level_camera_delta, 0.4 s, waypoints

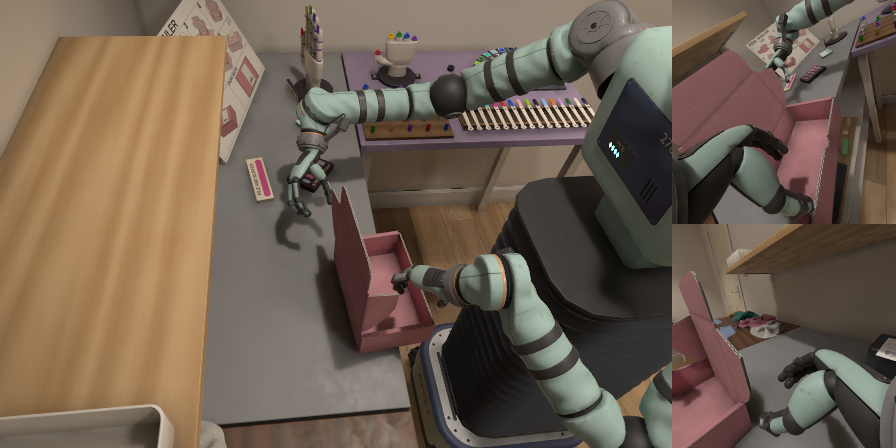R 1 727 640, 45 64 -62, -81 0 -59, 43, tips 13 11 105, 18 67 105, 4 67 105. L 189 726 438, 7 99 14, 89 0 -46, 58, tips 13 -4 104, 18 -74 105, 4 -75 105. Base. Camera 837, 4 77 63, 100 -5 0

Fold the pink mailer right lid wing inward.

R500500500500500500501t500500500i500500500m500500500 L447552538472519518505t500503500i500497500m500497500
